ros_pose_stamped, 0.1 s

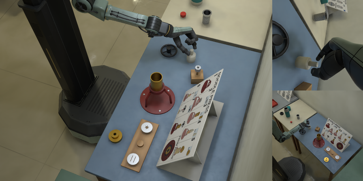R 614 134 85, 64 -23 -73, 34 94 0, 17, tips 20 31 149, 20 82 150, 8 52 90, -13 48 80. Base. Camera 903 -930 1388, -29 47 -84, 91 41 -8
pose: {position: {x: 0.6139, y: 0.1338, z: 0.0852}, orientation: {x: 0.162, y: 0.916, z: -0.063, w: 0.360}}
gripper: {position: 0.0172}
thumb: {thumb_x: 0.0196, thumb_y: 0.0308, thumb_z: 0.1486}
index: {index_x: 0.0200, index_y: 0.0818, index_z: 0.1499}
middle: {middle_x: 0.0081, middle_y: 0.0524, middle_z: 0.0897}
ring: {ring_x: -0.0134, ring_y: 0.0483, ring_z: 0.0798}
base: {forward: 0.0000, left: 0.0000, turn_left: 0.000}

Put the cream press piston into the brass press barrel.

pose: {position: {x: 0.6155, y: 0.1339, z: 0.0841}, orientation: {x: 0.162, y: 0.917, z: -0.063, w: 0.360}}
gripper: {position: 0.0140}
thumb: {thumb_x: 0.0196, thumb_y: 0.0343, thumb_z: 0.1486}
index: {index_x: 0.0205, index_y: 0.0793, index_z: 0.1499}
middle: {middle_x: 0.0072, middle_y: 0.0525, middle_z: 0.0895}
ring: {ring_x: -0.0134, ring_y: 0.0483, ring_z: 0.0802}
